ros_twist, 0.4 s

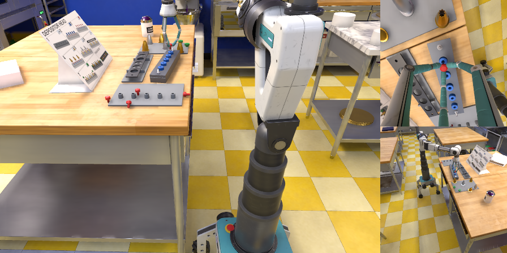R 336 -785 994, -1 1 -100, -58 82 1, 16, tips 0 -14 199, 13 8 199, -12 7 199. Base. Camera 280 666 1438, -2 -83 -56, -100 4 -2

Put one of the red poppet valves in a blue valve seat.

twist: {linear: {x: -0.001, y: -0.002, z: -0.001}, angular: {x: 0.00, y: 0.00, z: 0.00}}
gripper: {position: 0.001}
thumb: {thumb_x: 0.000, thumb_y: 0.000, thumb_z: 0.000}
index: {index_x: 0.000, index_y: 0.000, index_z: 0.000}
middle: {middle_x: 0.000, middle_y: 0.000, middle_z: 0.000}
cmd_vel: {linear: {x: 0.000, y: 0.000}, angular: {z: 0.000}}
